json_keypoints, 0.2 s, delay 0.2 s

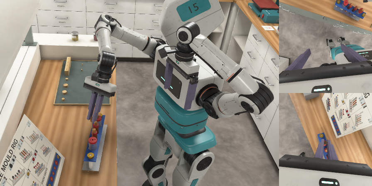R 513 3 262, 35 23 -91, 56 -83 1, 14. L 252 216 454, 0 0 -100, 0 -100 0, 128. Base. Camera 870 970 1169, -41 -69 -60, -88 47 7
{"right": {"points": [470.7, -24.6, 371.0, 503.4, 16.5, 261.8, 522.1, -11.4, 262.1]}, "left": {"points": [252.2, 216.2, 574.3, 252.2, 142.0, 454.4, 252.1, 290.0, 454.2]}, "base": [0.0, 0.0, 0.000]}

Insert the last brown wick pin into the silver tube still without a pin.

{"right": {"points": [471.0, -22.2, 364.4, 508.0, 13.7, 255.6, 519.2, -2.8, 255.7]}, "left": {"points": [252.1, 215.7, 574.4, 252.1, 141.5, 454.6, 252.1, 289.5, 454.3]}}
